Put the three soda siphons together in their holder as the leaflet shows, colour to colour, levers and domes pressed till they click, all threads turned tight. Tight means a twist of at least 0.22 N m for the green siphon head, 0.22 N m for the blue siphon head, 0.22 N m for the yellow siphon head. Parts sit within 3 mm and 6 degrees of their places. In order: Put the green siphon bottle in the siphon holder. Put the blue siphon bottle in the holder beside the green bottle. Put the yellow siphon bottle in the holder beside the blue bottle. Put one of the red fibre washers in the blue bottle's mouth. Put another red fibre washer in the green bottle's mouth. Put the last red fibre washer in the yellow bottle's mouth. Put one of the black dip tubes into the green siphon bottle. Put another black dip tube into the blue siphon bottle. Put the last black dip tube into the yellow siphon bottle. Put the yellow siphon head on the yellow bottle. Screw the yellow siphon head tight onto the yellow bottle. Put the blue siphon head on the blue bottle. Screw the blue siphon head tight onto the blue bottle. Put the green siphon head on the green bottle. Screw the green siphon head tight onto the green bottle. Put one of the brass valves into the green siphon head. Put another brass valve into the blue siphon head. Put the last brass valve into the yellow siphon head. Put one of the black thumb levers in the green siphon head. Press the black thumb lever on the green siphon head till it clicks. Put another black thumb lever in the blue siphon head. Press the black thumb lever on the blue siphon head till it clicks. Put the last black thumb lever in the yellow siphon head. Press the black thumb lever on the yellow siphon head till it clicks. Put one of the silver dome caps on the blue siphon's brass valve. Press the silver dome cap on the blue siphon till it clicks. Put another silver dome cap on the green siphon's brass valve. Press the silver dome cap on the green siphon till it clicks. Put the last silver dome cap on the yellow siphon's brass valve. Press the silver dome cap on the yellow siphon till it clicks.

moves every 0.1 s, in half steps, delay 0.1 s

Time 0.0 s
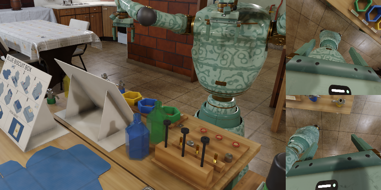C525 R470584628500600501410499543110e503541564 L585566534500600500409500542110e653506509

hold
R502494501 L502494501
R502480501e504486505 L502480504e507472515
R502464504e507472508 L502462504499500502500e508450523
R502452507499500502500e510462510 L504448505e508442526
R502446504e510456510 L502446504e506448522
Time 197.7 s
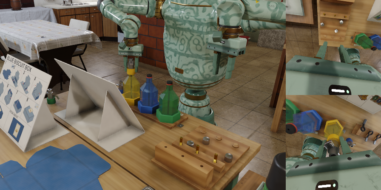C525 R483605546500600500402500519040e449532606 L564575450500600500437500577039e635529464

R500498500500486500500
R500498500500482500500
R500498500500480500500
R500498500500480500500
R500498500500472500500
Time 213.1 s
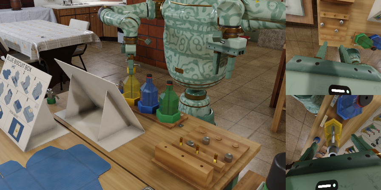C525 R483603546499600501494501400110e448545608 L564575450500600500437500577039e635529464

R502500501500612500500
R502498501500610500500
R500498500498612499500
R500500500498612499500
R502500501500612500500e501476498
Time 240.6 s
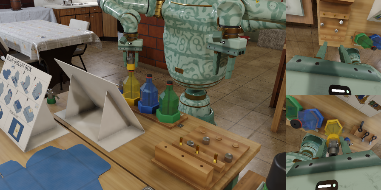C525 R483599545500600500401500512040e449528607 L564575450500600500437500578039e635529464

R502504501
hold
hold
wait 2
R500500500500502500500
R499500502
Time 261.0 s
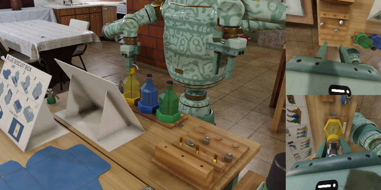C525 R484604546500600500546500589040e453567608 L564575450500600500437500578039e635530464

hold
hold
R502500501500500500509
hold
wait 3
R500500500500544500490
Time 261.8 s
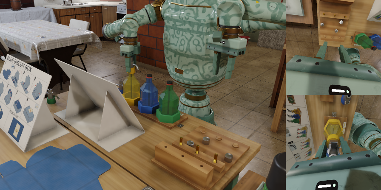C525 R484604546500600500546500589040e453567608 L564575450500600500437500578039e635530464

R502500501500588500500
R500500503500604500500
R500500503500604500500
R500500500501606498500e493472500
R500500500501604498500
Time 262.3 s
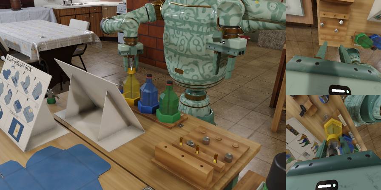C525 R484604546500600499596500528040e450560609 L564575450500600500437500578039e635530464

R502500501501606498500
R500500503500604497500
R502500501500606497500
R502500501500604497500e496476499
R502500501500604497500
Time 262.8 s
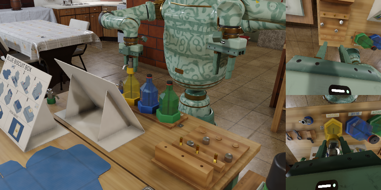C525 R483604546499600500576500435040e449552609 L564575450500600500437500578039e635529464

R502500501500604497500
R502500501500606497500
R502500501500606497500
R502500501500604497500
R502500501500604497500e500480500
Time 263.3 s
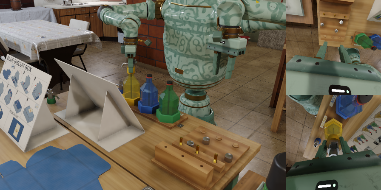C525 R483604546499600500489500401040e448544608 L564575450499600500437500578039e635530464

R502500501498606499500
R502500501498604499500
R500500500500604497500
R500500500500606497500
R500500500498606499500
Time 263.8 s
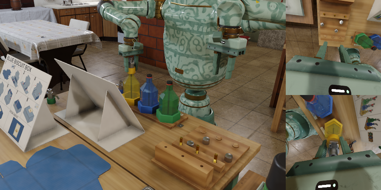C525 R483604546500600500411500454040e448537607 L564575450500600500437500578039e635529464

R502500501498604499500
R502502501498606499500
R502502501498606499500
R500502500498604499500
R502502501498604499500e504480498
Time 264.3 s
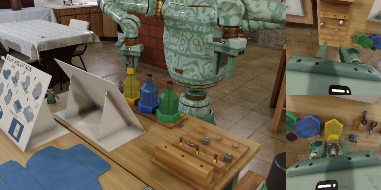C525 R483604546500600500412500548040e449528606 L564575450500600500437500578039e635529464

R502502501500606500500
R502502501500604500500
R502502501498604499500
R502502501498606499500
R502502501500604500500
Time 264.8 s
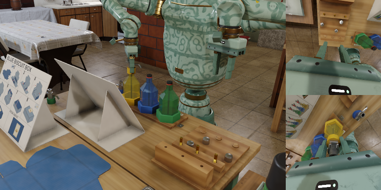C525 R483604546500600500492500600040e451521604 L564575450500600500437500578039e635529464

R502502501500596500500
R502502501500562500500
R502502501500524500500
hold
hold
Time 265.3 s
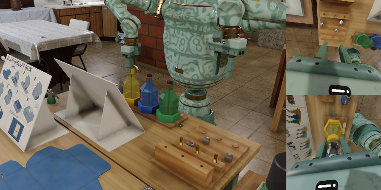C525 R483604546500600500547500588040e454515602 L564575450500600500437500578039e635529464

R500500500500500500500
hold
hold
hold
R502500501500500500500
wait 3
R500500500500500500510
R500500500500500500504
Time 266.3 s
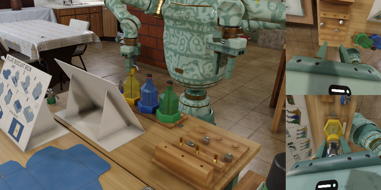C525 R483604546500600500548500588040e454515602 L564575450500600500437500578039e635529464

R502500501500500500540
R500498500500500500540
R500498500500500500540
R500498500500500500533
hold
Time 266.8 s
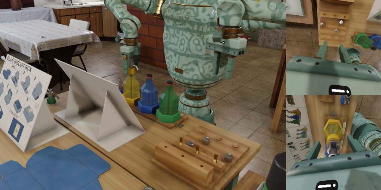C525 R483604546500600500548500588100e454515602 L564575450500600500437500578039e635529464

hold
hold
R502500501499468502500
R500502503499424502500
R500502503500398500500
R502500501500390500500
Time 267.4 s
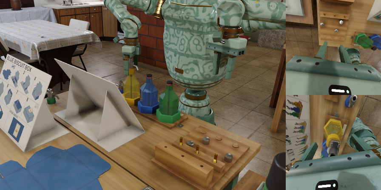C525 R483605546500600500523500597110e453517603 L564575450499600500437500578039e635529464

R502498501500390500500
R502500501500390500500
R500500500499390502500
R500500500499390502500
R502500501500392500500
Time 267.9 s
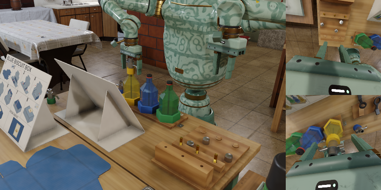C525 R484605546500600500428500569110e450526605 L564575450499600500437500578039e635529464

R502500501502392501500
R499498502500392503500
R500498500499392502500
R500500500500390500500
R502500501500390500500
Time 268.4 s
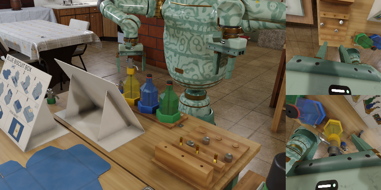C525 R484605546500600500403500475110e449534607 L564575450499600500437500578039e635529464

R502500501499390502500
R500500500499392502500e499536504
R500500500499392502500
R500500500499390502500
R500498503500390503500
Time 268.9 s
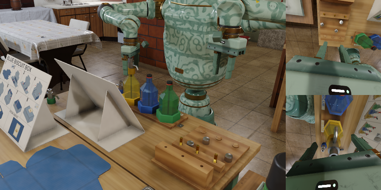C525 R484605546500600500471500404110e448542608 L564575450499600500437500578039e635529464

R500498503500390503500
R500500500499390502500
R500500500500390500500
R500500500499390502500
R500500500499390502500e506538502
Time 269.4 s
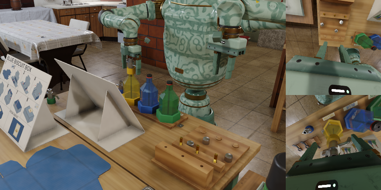C525 R483605546500600500567500426110e449550609 L564575450500600500437500578039e635529464

R502500501499392502500
R502500501499390502460
R500498500500392503460
R500498500500390503460
R500500500500420500479
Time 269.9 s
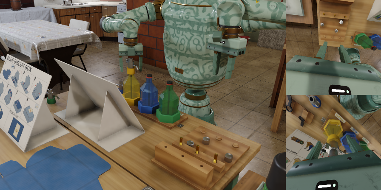C525 R483605546500600500598500520070e450558609 L564575450500600500437500578039e635529464

R502500501500464500500
hold
hold
R499500502500500500497
R499500502500500500496
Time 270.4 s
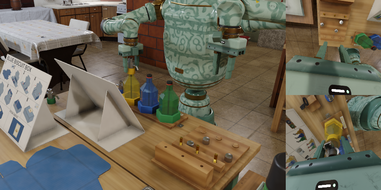C525 R484605546500600500584500554049e451561609 L564575450499600500437500578039e635529464

hold
R502498501500502500497
hold
R500500500500500500497
R500500500
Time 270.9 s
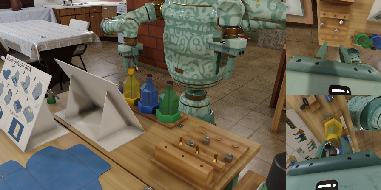C525 R484605546500600500585500553042e451561609 L564575450500600500437500578039e635529464

hold
hold
hold
R502500501500542500490
R502500501500584500490e494482501
R502500501501600498490
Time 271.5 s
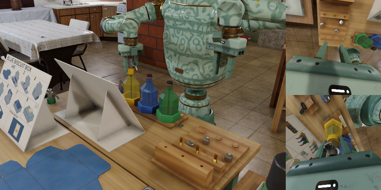C525 R483605546500600500594500534040e451560609 L564575450500600500437500578039e635529464

R500500500501598498500
R500500500500600497500
R502500501500602497500
R502500501501602498500
R502500501501600498500e497480498
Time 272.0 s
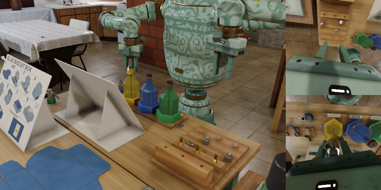C525 R483605546499600500583500445040e449552609 L564575450500600500437500578039e635529464

R502500501500600497500
R502500501500600497500
R500500500500600497500
R500502500500600497500
R500502500500600497500
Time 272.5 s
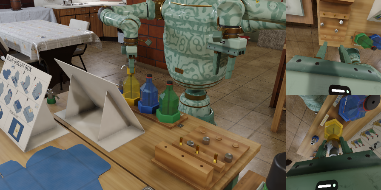C525 R484605546499600500505500400040e448545608 L564575450499600500437500578039e635529464

R500502500500602497500
R502502501498600499500
R502502501498602499500
R500502500498602499500
R499502502500602497500
